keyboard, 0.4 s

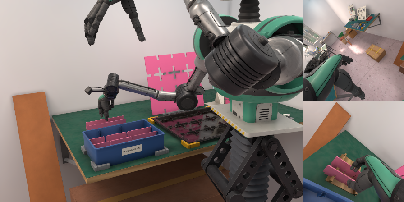R -235 472 1351, -3 100 8, -42 -8 91, 33, tips 15 23 124, 24 70 125, 6 71 125, -10 40 66, -21 39 60. L -83 58 721, 0 100 -1, 98 0 19, 96, tips 15 12 123, 21 -106 124, 4 -106 125, -13 -107 122, -28 -104 102. Base. Camera 592, -1 29 96, 100 3 0

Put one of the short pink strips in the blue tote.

R> a1 f5 x1
